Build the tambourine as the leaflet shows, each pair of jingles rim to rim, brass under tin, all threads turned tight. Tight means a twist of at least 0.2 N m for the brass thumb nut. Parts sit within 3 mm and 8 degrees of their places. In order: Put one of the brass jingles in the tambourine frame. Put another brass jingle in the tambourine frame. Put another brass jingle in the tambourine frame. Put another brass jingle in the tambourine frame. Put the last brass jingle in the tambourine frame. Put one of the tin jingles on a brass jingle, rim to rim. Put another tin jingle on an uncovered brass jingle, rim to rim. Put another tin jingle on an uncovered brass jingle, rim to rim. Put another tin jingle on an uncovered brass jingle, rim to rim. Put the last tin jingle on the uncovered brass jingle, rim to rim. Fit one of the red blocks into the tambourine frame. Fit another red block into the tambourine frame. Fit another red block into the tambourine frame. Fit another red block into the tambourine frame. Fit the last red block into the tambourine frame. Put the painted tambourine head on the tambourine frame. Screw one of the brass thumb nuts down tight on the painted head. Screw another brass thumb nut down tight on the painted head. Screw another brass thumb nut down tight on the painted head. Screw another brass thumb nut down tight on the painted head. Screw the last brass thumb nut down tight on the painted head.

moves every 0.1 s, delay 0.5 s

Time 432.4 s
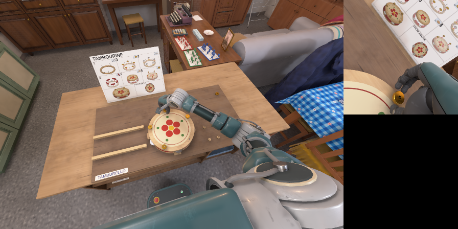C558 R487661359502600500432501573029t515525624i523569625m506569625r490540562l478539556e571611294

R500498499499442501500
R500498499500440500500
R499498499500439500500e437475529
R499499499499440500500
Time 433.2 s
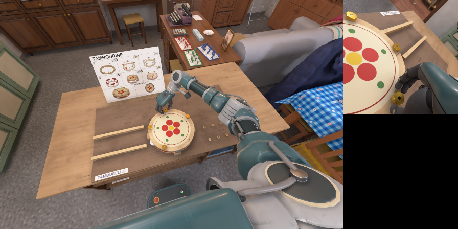C558 R488661358501600501420501440030t515525624i523570625m506569625r490540566l479539559e553598312

hold
hold
hold
R500499499t500504500i500495500m500496500
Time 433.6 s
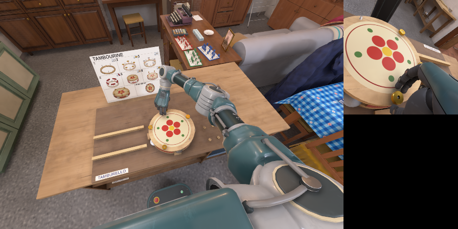C558 R488661358500600500477500403030t515525624i523570625m506569625r490540566l479539559e532590318

R501499499501501499500
Rt500504500i500495500m500496500
R500499498500502500500t500503500i500496500m500496500
R500499498500505500500t500501500i500499500m500499500
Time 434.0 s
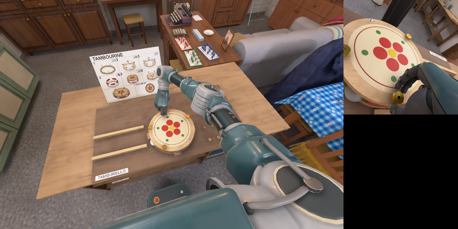C558 R488661358500600500485500401030t515525624i523570625m506569625r490540566l479539559e529589319

R500498498500510500500t501512497i499494498m500495498r500500499l500501499
R500498498500520500500t503525491i498488496m499489495r500500497l501500498
R500498498500532500500t504529488i498486494m499486493l501500497e535508497
R500497498501546500500t503525490i498487495m499488494r500500497l501501497
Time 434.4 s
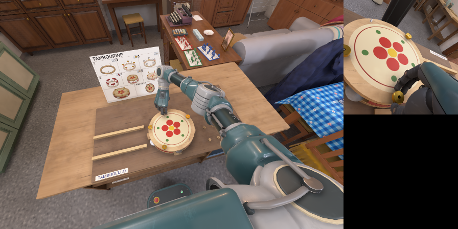C558 R488661358501600501484501401022t515528624i523565626m506565625r490540566l479539559e529589319

R500497498501556500500t503524491i498486496m500488495r499500497l501500497
R499497498501561501500t503523492i498487496l500500498
R498497498500562501500t503522492i498488496m500489496r500500497l500500498
R498497498500558501500t503519494i498490497m500491497l500500498e549508475
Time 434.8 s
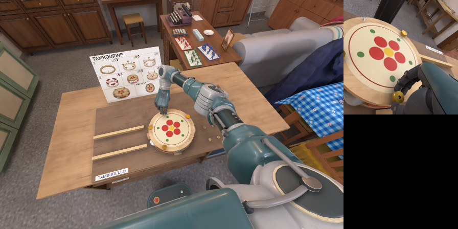C558 R488661358501600500470501405017t515531624i523563625m506564625r490541564l479539558e534591318

R498497499501554501500t503516495i499492497m500492497r500501497l500501498
R499498499501550500500t503513496i499493498m500493498l500501498e529507479
R499498499501547500500t503511497i499494498m500494498
R499498499501546500500t502510497r500501499l500501499
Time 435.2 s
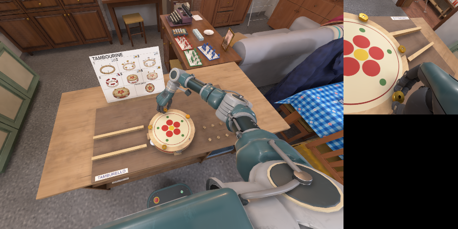C558 R488661358502600501415502447016t514532624i524562625m506563624r490540561l479539555e556597312

R500499499501546500500
R500499498501548500500t502510497r500501499l500501499
R499499498501551499500r499501499
R499499498501556499500t502512497i498492498m500493497
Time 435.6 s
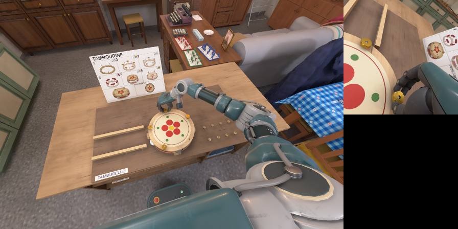C558 R488661359502600500404502527017t515531624i524562625m506564625r490541557l479540552e574601301

R499499498501560499500
R499499498501563499500t502513496r500501500
R499499498501563498500t502511496
R499499499500563498500t502510497
